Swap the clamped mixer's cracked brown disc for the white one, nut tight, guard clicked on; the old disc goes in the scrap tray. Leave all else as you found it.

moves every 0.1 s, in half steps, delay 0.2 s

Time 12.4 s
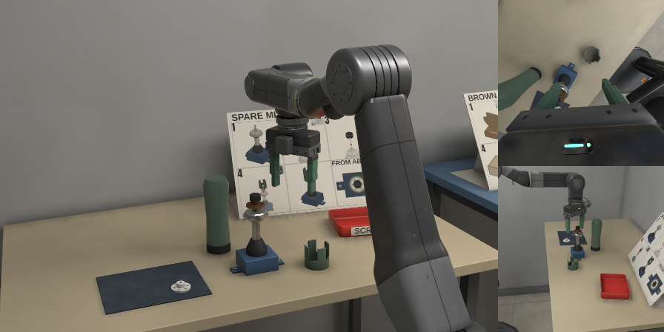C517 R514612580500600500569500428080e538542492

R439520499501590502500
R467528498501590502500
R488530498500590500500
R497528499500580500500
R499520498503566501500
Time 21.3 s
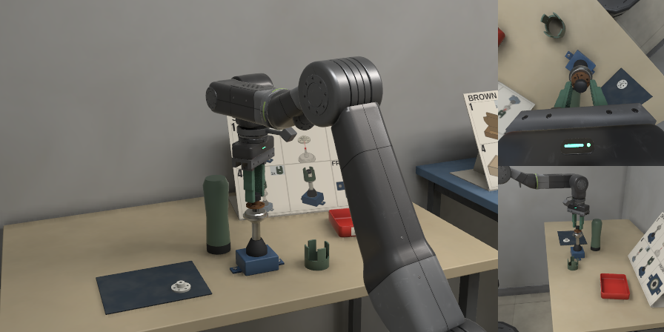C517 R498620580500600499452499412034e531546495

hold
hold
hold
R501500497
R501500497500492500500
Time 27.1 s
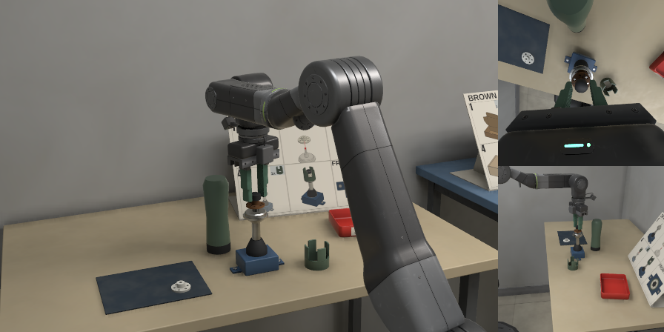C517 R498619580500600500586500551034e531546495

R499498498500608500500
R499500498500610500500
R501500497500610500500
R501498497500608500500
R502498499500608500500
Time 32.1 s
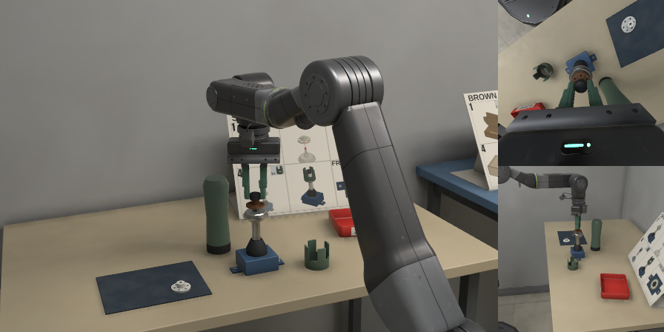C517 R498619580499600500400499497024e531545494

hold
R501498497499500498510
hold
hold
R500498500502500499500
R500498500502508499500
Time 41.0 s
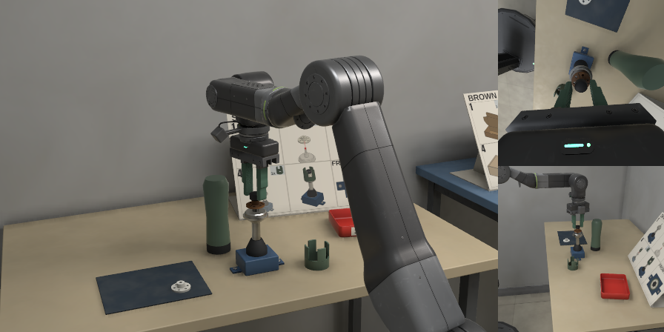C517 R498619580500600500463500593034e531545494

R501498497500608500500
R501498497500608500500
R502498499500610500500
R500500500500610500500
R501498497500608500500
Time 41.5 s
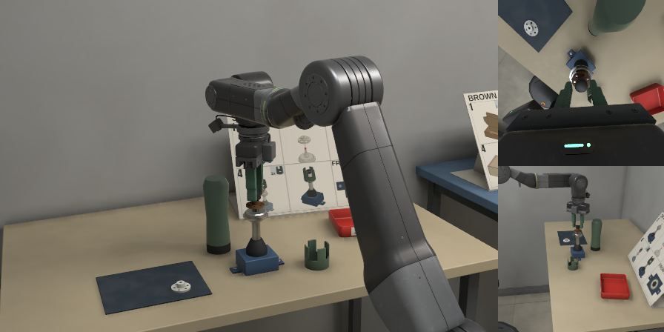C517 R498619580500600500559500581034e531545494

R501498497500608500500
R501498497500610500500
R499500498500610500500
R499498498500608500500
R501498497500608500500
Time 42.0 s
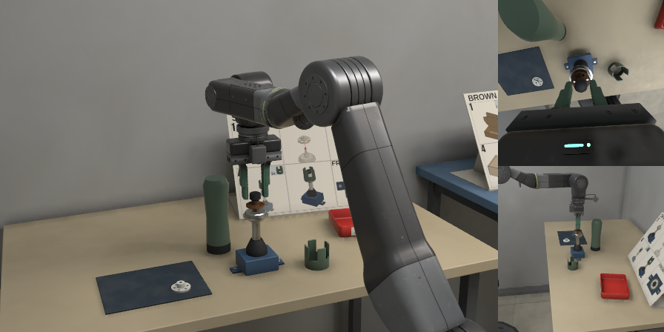C517 R498619580501600500600499494034e531546494

R502498499500610500500
R501498497500610500500
R501498497501608502500
R501498497502608499500
R502498499500608500500
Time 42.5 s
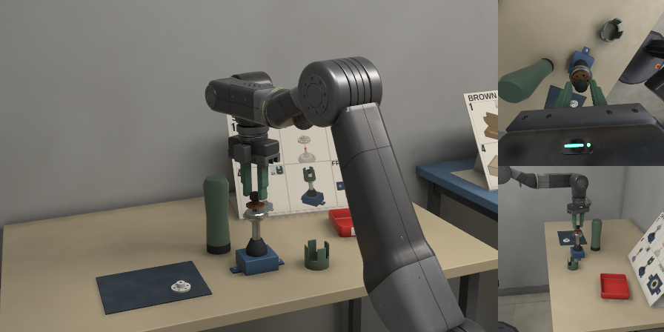C517 R498619580500600499557500418034e531546494

R499500498500608500500
R501498497500610500500
R499498498502602499500
R500498500502564499500
R501500497500524500500
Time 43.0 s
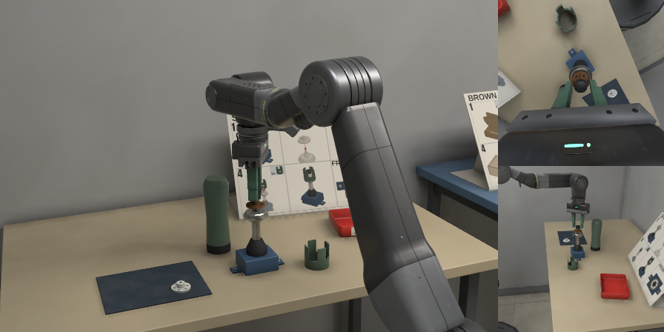C517 R498619580500600500457500410034e531546494

hold
R501498497
R499498498500500500466
hold
hold
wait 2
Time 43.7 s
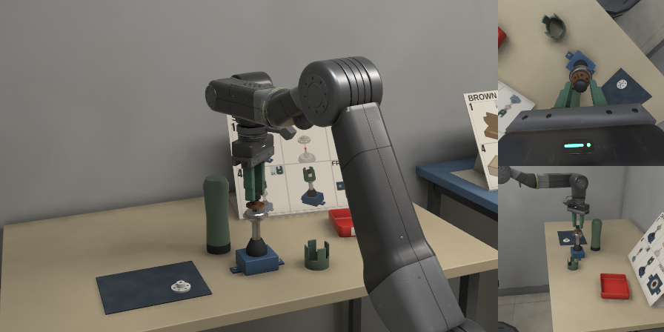C517 R498619580500600499452500412034e531546495

R501498497
R501498497501492502500
R501496497501454502500
R501496497500414500500
R501496497500396500500
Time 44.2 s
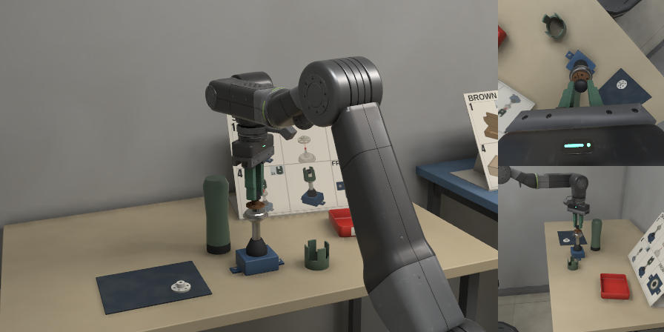C517 R498619580500600500458500409024e531545494

R501494497500392500500
R501494497500390500500
R501492497500390500500
R501492497500392500500
R501492497500392500500
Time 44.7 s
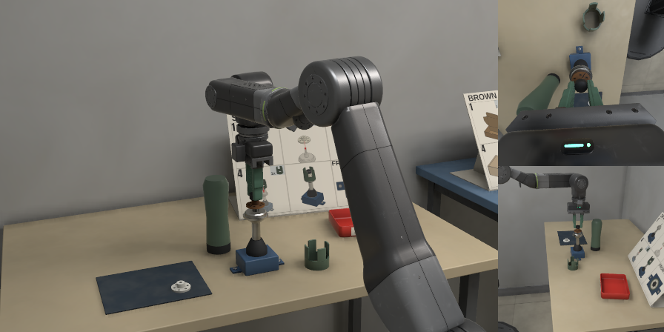C517 R498619580500600499559499419024e531546494

R501492497500390500500
R501492497500390500500
R501492497500392500500
R501492497500392500500
R501492497500390500500
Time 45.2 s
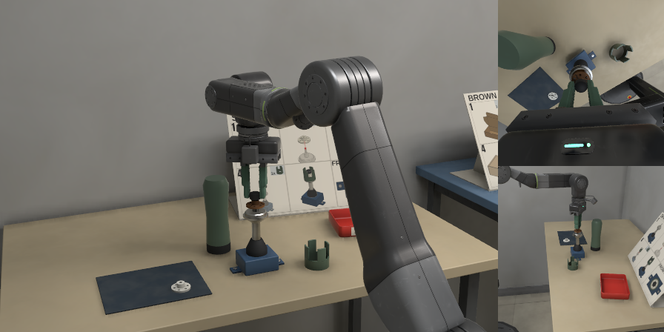C517 R498619580501600500600499507024e531545494

R501492497500390500500
R499492498500392500500
R499492498500392500500
R499492498500390500500
R499492498500390500500
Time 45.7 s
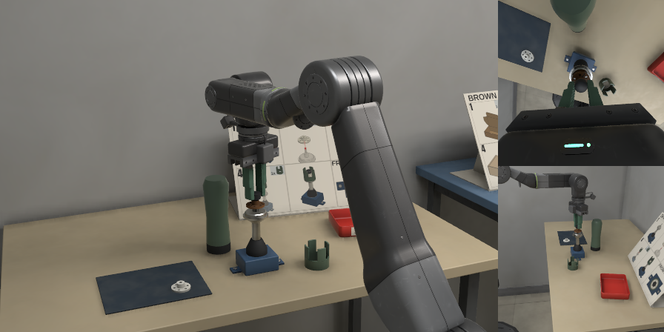C517 R498619580501600500557500582024e531545494

R499492498500390500500
R499492498500392500500
R499492498500392500500
R499492498500390500500
R501492497500390500500
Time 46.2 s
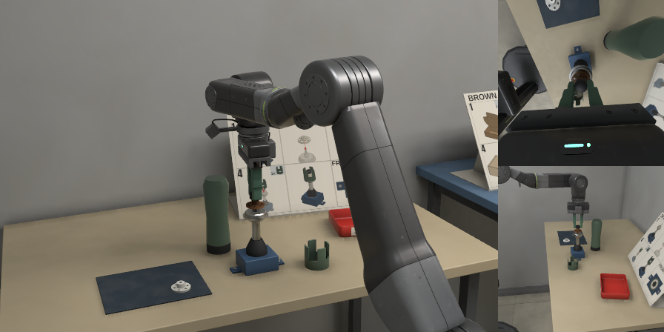C517 R498619580500600501451500587024e531545494

R501498497498392501500
R501502497498392501500
R499500498500398500500
R501498497500436500500
R501498497500476500500
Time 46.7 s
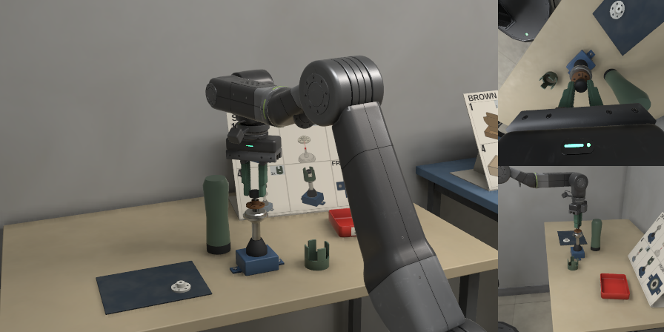C517 R498618580500600500401500516024e531545494

R502500499
hold
R501498497500504500500
R501488497500526500500
R502478495500554500500
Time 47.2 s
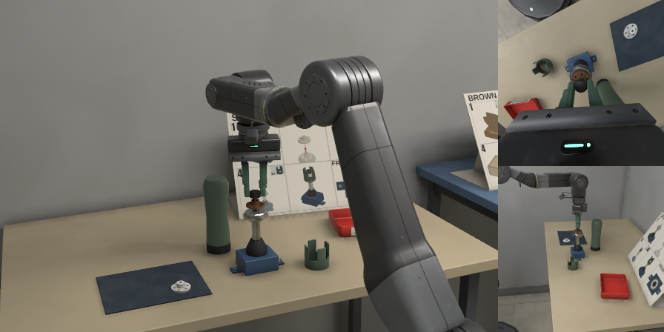C517 R498618580500600500400500497024e531545494

R507466484502580499500
R513462469502596499500
R524474447500604500500
R531496433498606501500
R532528431500606500500
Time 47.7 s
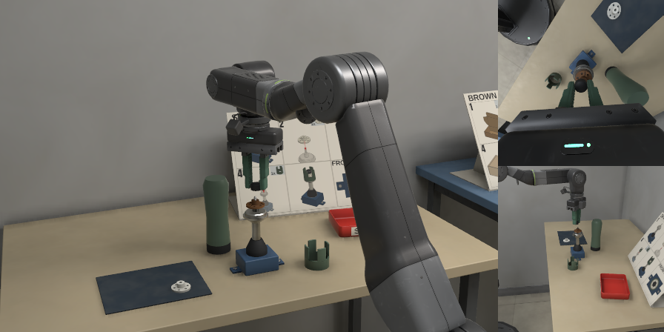C517 R500611576500600501418500557024e535541488

R530558436499608498500
R525582449497608499500
R519592462498606501500
R513598473500606500500
R509600479500608500500
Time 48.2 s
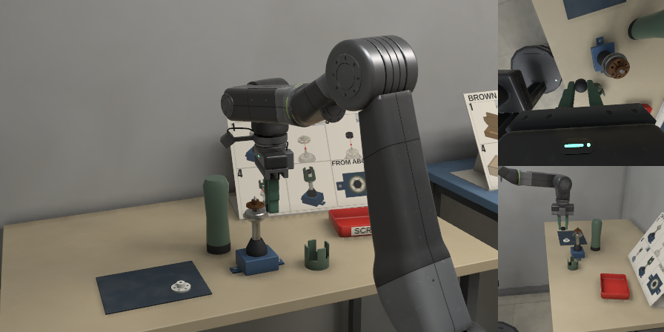C517 R508627559500600499513501599024e540536479

R505594485500608500500
R503584490500604500500
R502564495500588500500
R501546497500568500500
R499526498502540499500
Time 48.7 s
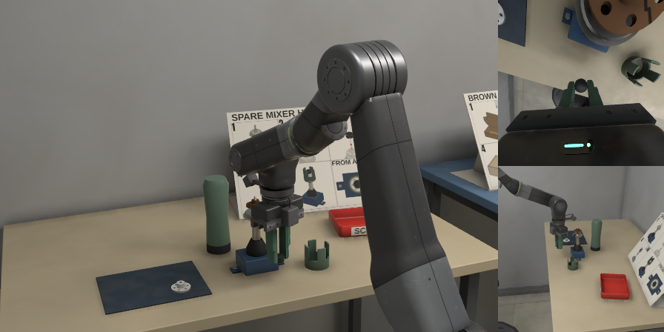C517 R509651556500600499587500549024e536540485

R501514497
hold
hold
R500498500
hold
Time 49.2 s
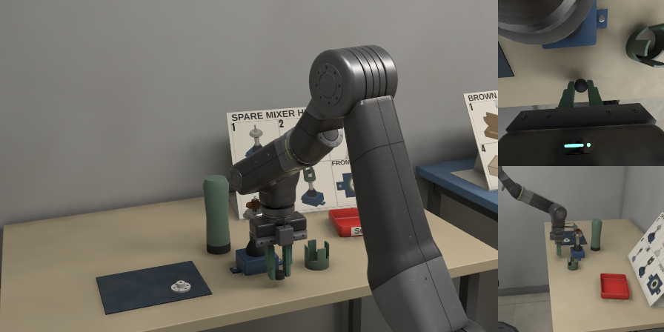C517 R509655556500600500595500533024e534540486

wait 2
R499510498
R499520498
R499522498
R501516497501502502500
R501512497
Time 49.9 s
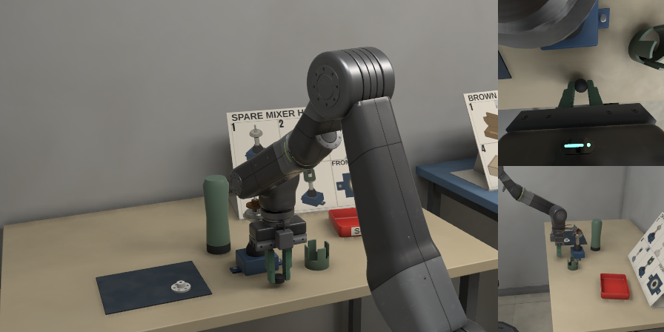C517 R509659556500600500595500533024e533542488

R501506497500500500500
R501502497
hold
hold
R500500500500500500518
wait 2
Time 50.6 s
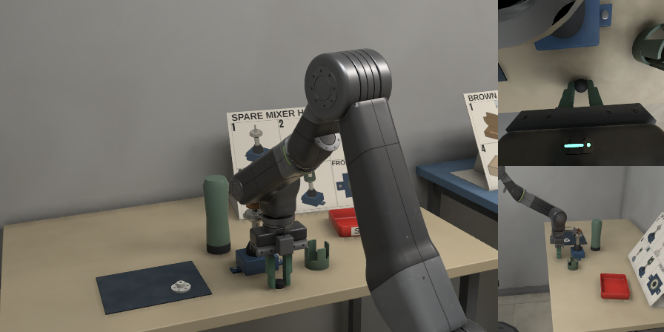C517 R509660556500600500595500532024e533542489

hold
R501498497
hold
R501488497
R499472498
R500446500
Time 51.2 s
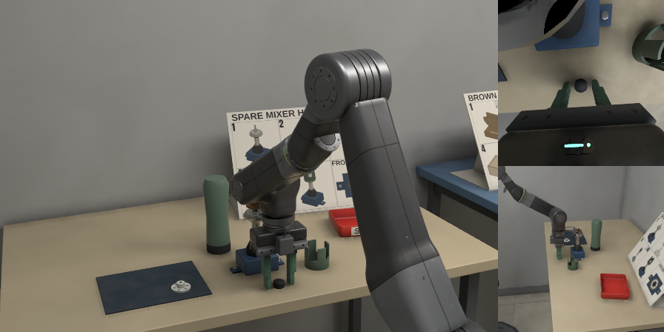C517 R509660556500600500595500532042e533542489

R499424503
R498406505
R494398511
R491394521
R487396531
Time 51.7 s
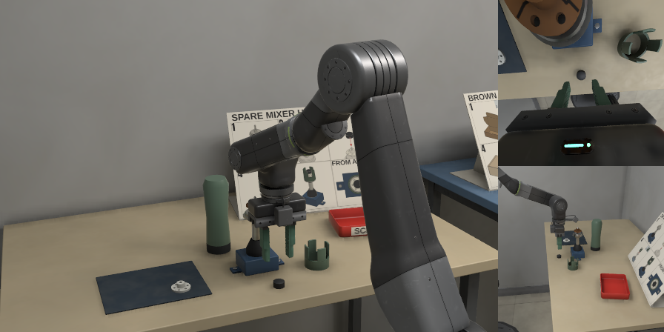C517 R508636558500600500595500532042e538537481

R480402542
R474410554
R469432562
R467458567
R472492559
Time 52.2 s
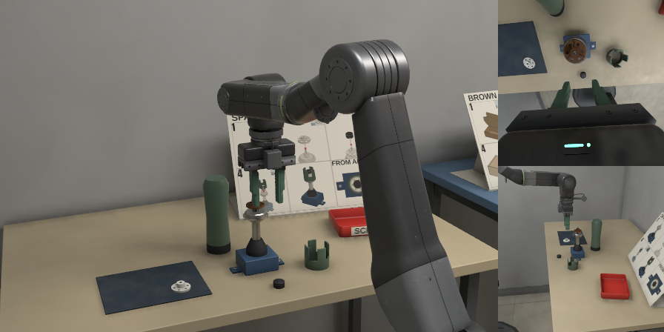C517 R503614570500600500595500532042e536539485

R480522542
R489538522
R497538508
R500530500
R499520498
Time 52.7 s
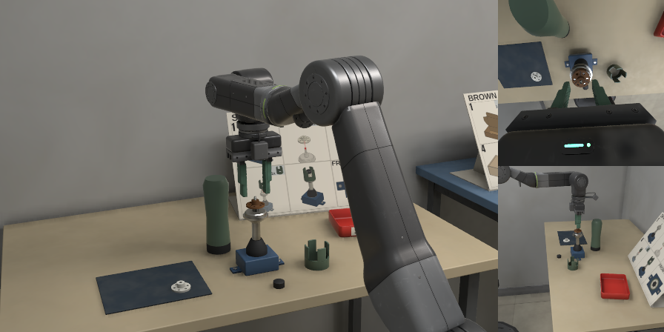C517 R498619580500600499595500532042e531546495

R499512498
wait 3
R501498497500500500460
R501498497500500500460
R501498497500500500460
hold
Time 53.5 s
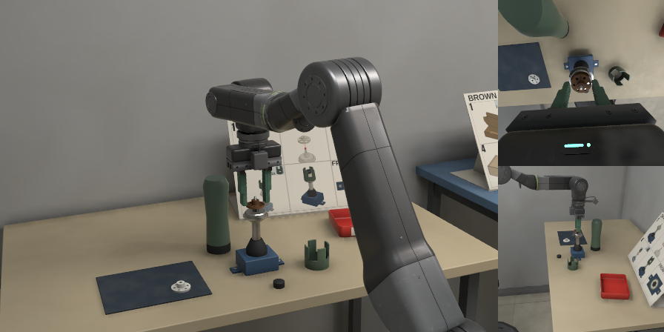C517 R498622580500600499595500532042e531546495

R501498497500500500475
hold
hold
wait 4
R500488500
R500478500
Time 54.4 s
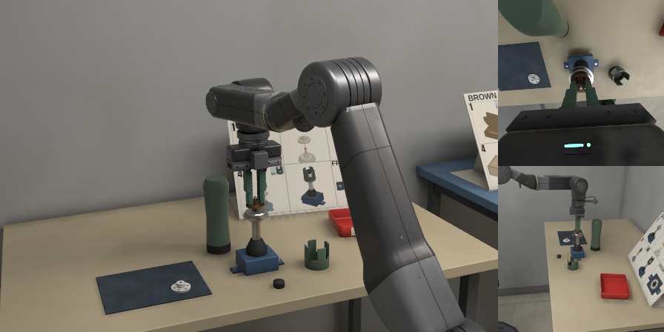C517 R498622580500600499595500532016e531546495

R501466497
R504460499
R516464508501502502500
R532476521500504500500
R558498537500508500500
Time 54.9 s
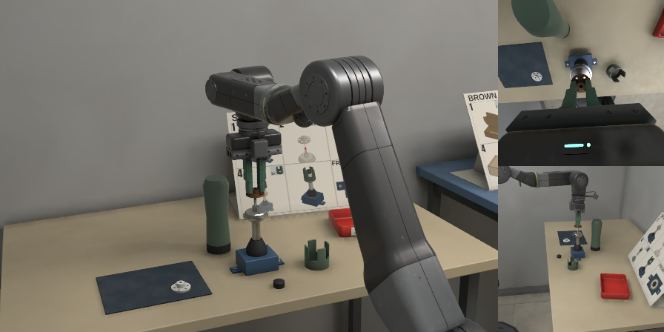C517 R499614581500600500595500532016e532545494

R576516549500508500500
R588530557500508500500
R590536558502510499500
R590540558502510499500
R588542557502508499500
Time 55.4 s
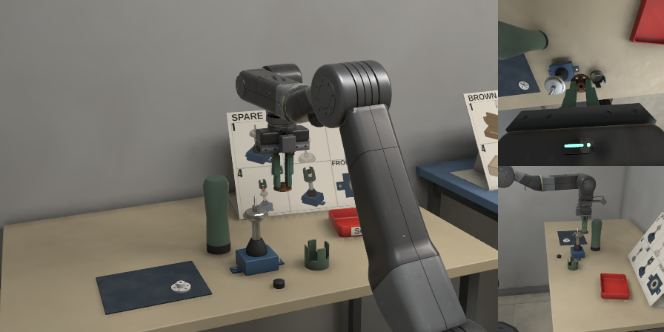C517 R521620595499600499597501524016e538549504

R586546558502508499500
R586546558502510499500
R587548555500510500500
R587548555500508500500
R585548556502508499500
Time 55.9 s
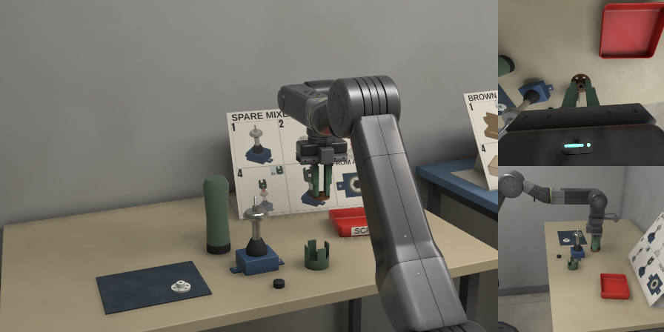C517 R545633611499600499599501516016e546559518

R583548555502508499500
R573542546502510499500
R558534537502510499500
R541522527502508499500
R526516517
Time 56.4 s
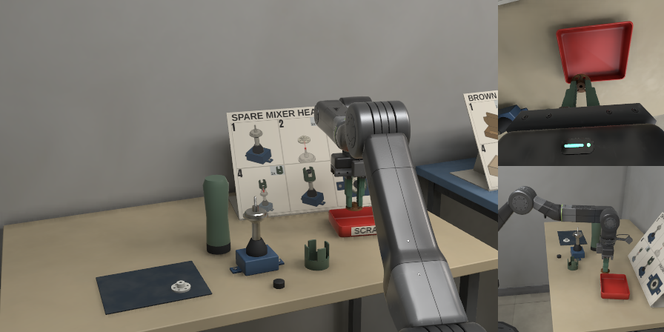C517 R564644624499600500600501507016e554572531

R512506508500502500500
hold
R499498498
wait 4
R497498497
hold
hold
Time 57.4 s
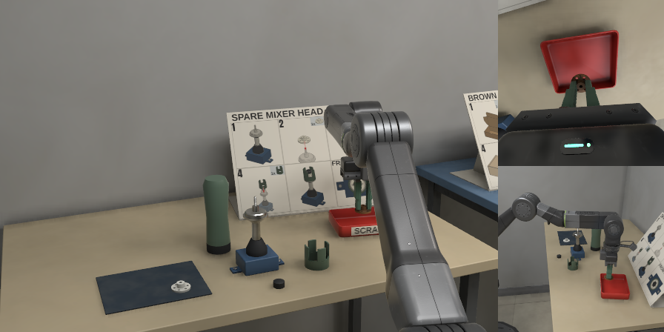C517 R566645626499600500600501506016e556576534

hold
R499516498
R498534501
R498546501
R500544500
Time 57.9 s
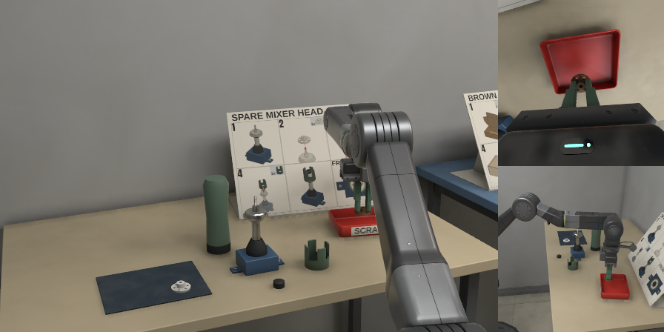C517 R566649626499600500600501506016e556577535

R499534498
R499522498
R499514498
R499510498
hold
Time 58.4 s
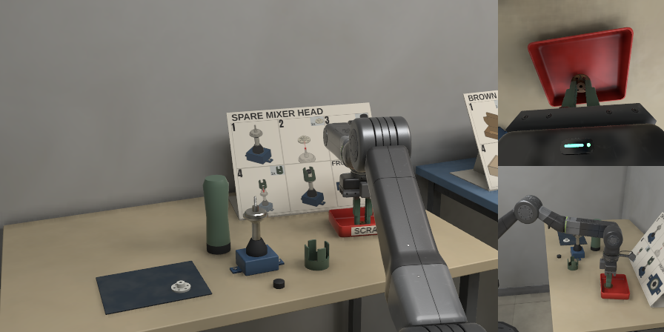C517 R566658626499600500600501506016e556579536

hold
R499500498500500500522
hold
hold
hold
R499496498
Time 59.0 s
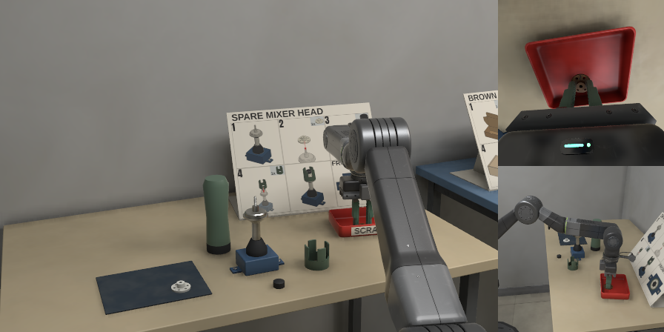C517 R566658626499600500600501506038e556579536

R499486498
R499476498
R499462498
R498454494
R495452476
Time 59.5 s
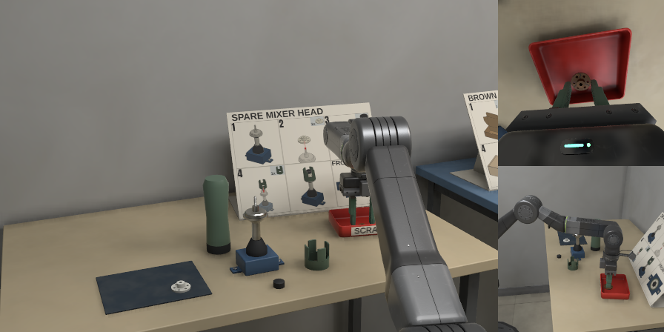C517 R566653626499600500600501506038e556578535

R492456454500498500500
R485462424500496500500
R476470402500494500500
R467476392500494500500
R461484393499494498500
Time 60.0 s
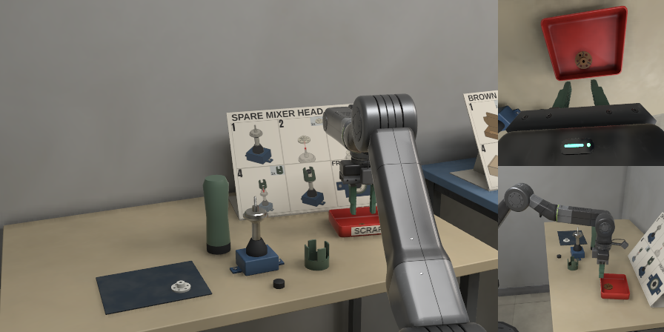C517 R563644612499600500600501508038e555561522

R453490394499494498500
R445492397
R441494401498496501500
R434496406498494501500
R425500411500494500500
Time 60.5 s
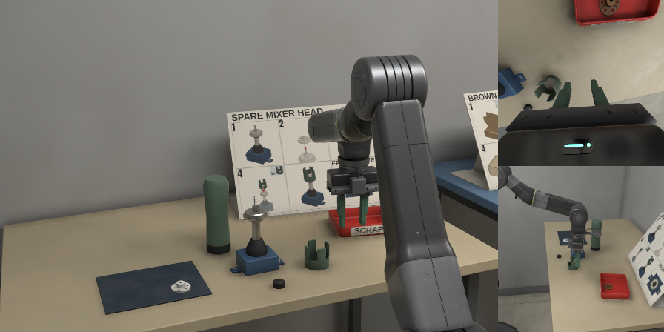C517 R548641582500600500599500514038e550544500

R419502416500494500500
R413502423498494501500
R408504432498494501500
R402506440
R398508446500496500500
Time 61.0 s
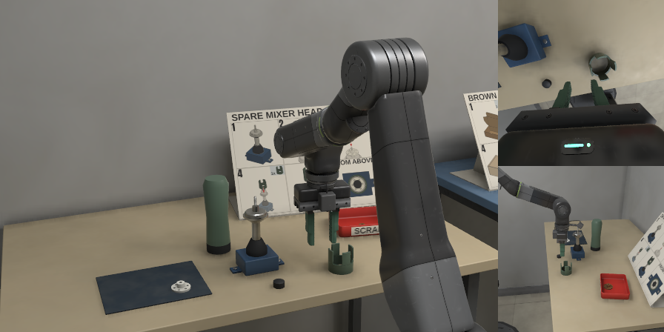C517 R525642562500600500598500519038e544537484

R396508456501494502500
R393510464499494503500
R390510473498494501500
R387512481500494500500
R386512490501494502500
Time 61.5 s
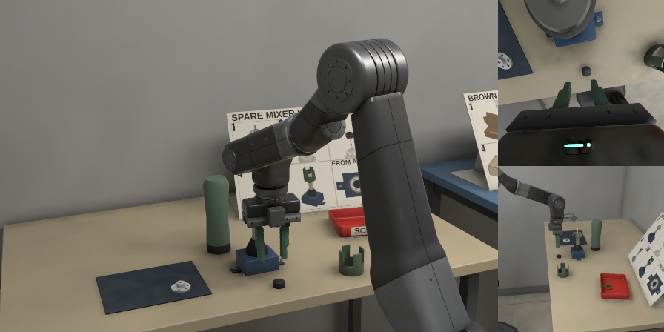C517 R497645552501600500597499524038e534538481

R386514496501494502500
R389514504499494503500
R392516509499494503500
R406514514501494502500
R426514515
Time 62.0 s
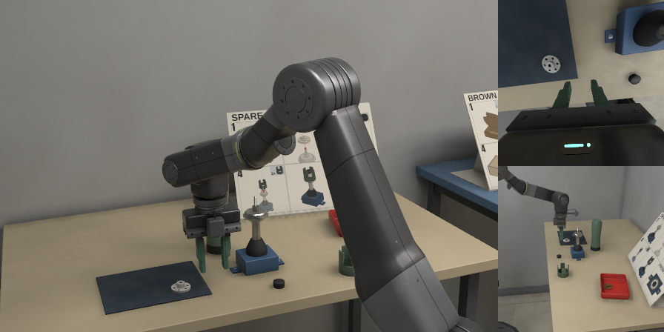C517 R469648553500600500596500529038e517547486

R451512511501496502500
R469512508500496500500
R486506503
hold
R502496499
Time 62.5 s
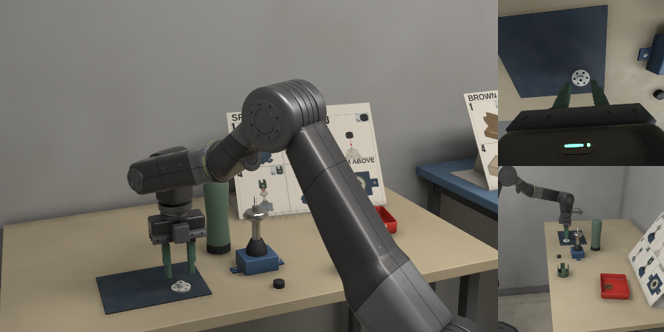C517 R456652556501600500595500532038e508554490

hold
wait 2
R504498499
R506498500
hold
hold
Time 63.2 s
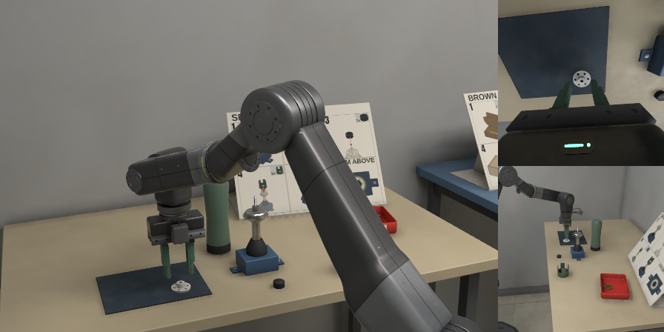C517 R457652556500600500595500532038e509554490

R501498497
hold
R501506497
R501522497
R501530497
R502526499
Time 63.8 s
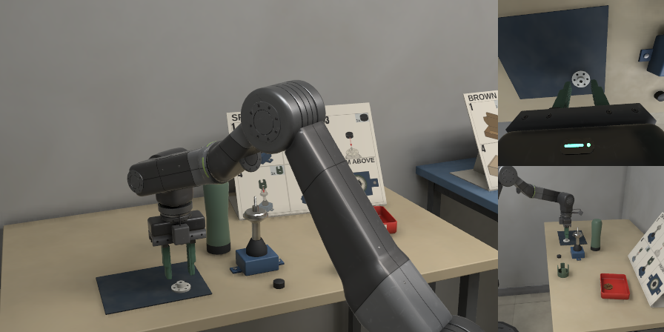C517 R457654556500600500595500532038e508554490

R502516499
hold
hold
hold
R502498499501500502462
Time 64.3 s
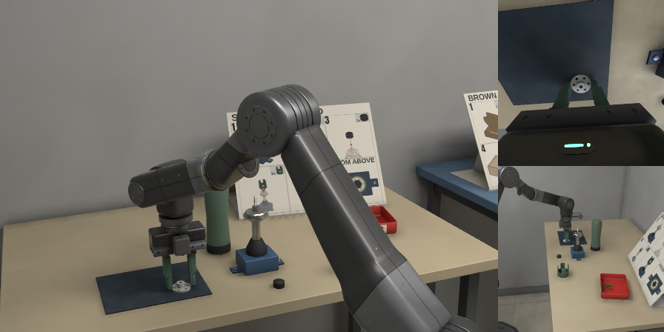C517 R457658556500600500595500532038e507555491

hold
R503498497500500500500
hold
hold
R502498499
hold
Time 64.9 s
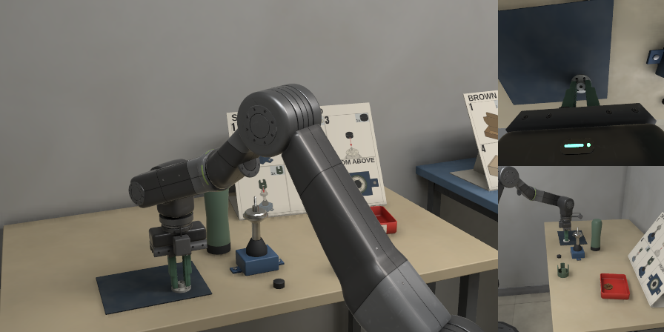C517 R457658556500600500595500532016e507555491

hold
R502480499
R502456499
R507430501500498500500
R513414506
R527404513500496500500
R539402523500496500500
R553410530500496500500
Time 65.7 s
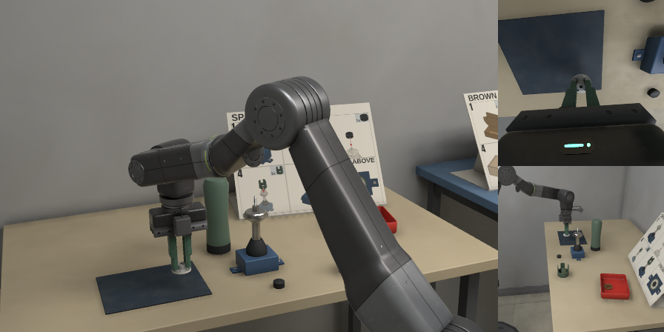C517 R459643557500600500594500533016e513550488

R564418535500496500500
R571426538500496500500
R577434542500496500500
R581446547499496498500
R584454548499496498500
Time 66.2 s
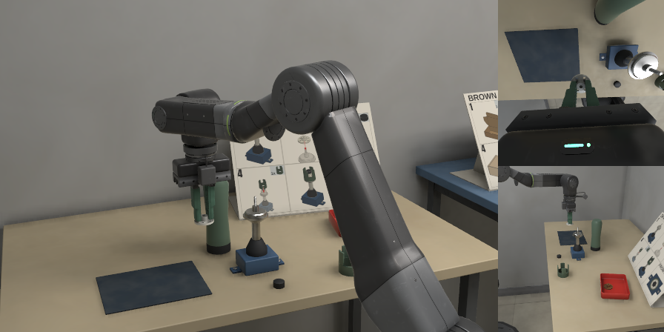C517 R477619567499600500593501537016e524545488

R581468545500494500500
R575480541
R555496530502496499500
R535510518501496497500
R516516508501496497500
